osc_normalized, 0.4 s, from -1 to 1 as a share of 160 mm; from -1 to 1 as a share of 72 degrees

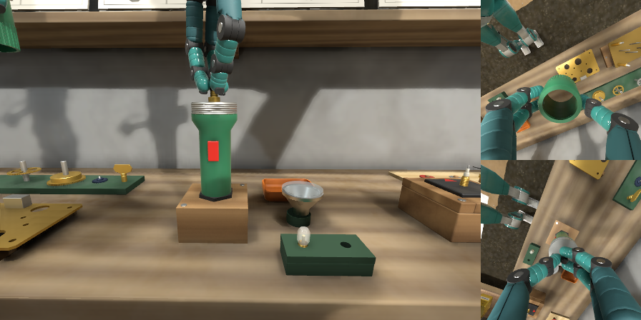R 442 28 184, 0 1 -100, 89 46 1, 0, tips 0 -8 145, 12 6 146, -12 8 147. L 401 239 248, 0 0 -100, 52 85 0, 51, tips 0 34 145, 12 -34 147, -12 -33 147. Base. Head 0 14. Camera 188 0 153, 97 0 -24, 0 -100 0

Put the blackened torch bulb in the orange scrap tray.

[0.018, -0.014, 0.003, 0.000, -0.008, 0.702, 1.00, 0.000, 0.000, 0.000, 0.000, 0.000, 0.000, 0.000, 0.000, 0.000, 0.000, 0.000, 0.000, 0.000, 0.000, 0.000, 0.44, 0.000, 0.000, 0.000, 0.000, 0.000, 0.000, 0.000, 0.000, 0.000, 0.000, 0.000, 0.000, 0.000, 0.000]
